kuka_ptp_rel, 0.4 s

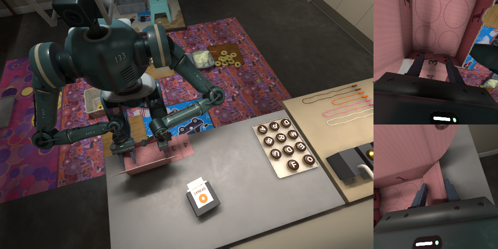R joints 40 30 -92 121 -3 -89 90, 367 -58 50, 67 4 -74, 5 -100 -1, 42. L joints 44 41 -71 121 54 -96 -16, 329 136 71, 0 1 -100, -100 -3 0, 54. Torso joints 421. Base. Camera 703 184 946, -47 9 -88, 23 97 -2

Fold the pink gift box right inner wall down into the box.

R: PTP_REL {A1 -0.04, A2 -0.13, A3 -0.08, A4 -1.70, A5 -0.19, A6 1.95, A7 -0.22}
R: GRIP(41.0)
L: PTP_REL {A1 0.00, A2 -0.01, A3 0.00, A4 -0.05, A5 0.01, A6 0.01, A7 -0.03}
L: GRIP(56.7)
